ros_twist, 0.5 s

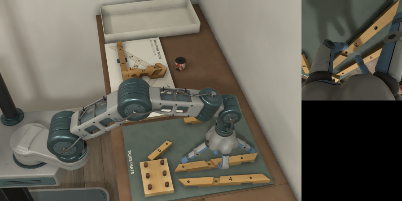R 718 -51 54, 0 0 -100, 12 -99 0, 38, tips 0 -29 157, 124 0 138, 0 28 157, -124 0 138. Base. Camera 472 -750 1115, 1 68 -73, 100 -3 -2

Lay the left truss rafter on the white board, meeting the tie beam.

twist: {linear: {x: 0.000, y: 0.000, z: -0.042}, angular: {x: 0.00, y: 0.00, z: 0.00}}
gripper: {position: 0.033}
thumb: {thumb_x: 0.000, thumb_y: 0.008, thumb_z: -0.004}
index: {index_x: -0.005, index_y: 0.000, index_z: 0.003}
middle: {middle_x: 0.000, middle_y: -0.011, middle_z: -0.004}
ring: {ring_x: 0.001, ring_y: 0.000, ring_z: 0.002}
cmd_vel: {linear: {x: 0.000, y: 0.000}, angular: {z: 0.000}}
